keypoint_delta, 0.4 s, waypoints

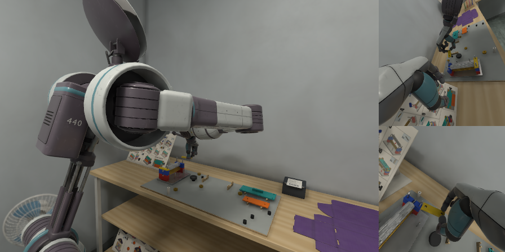R 28 406 1262, -2 100 1, 46 0 89, 5, tips 24 39 133, 28 74 136, 9 55 78. L -261 304 1376, 0 100 1, -100 0 4, 40, tips 22 -28 153, 30 -88 155, 6 -88 154. Camera 550, 1 14 99, 100 -4 0

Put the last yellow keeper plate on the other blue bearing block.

R450498548500499508499499497t501512495i502488494m500500500 L500500500496500500505499499t500500500i500500500m500500499
